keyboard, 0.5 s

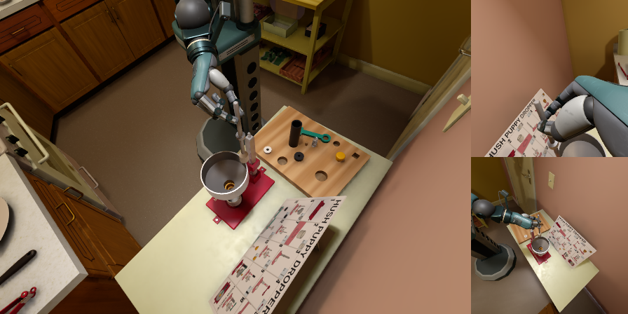R -41 359 320, 67 56 -49, -58 -1 -81, 0, tips 15 37 124, 16 56 125, 6 45 63. Base. Camera 788, -10 85 52, 99 11 0

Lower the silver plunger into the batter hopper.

> a46 f77 s17 i1 e4
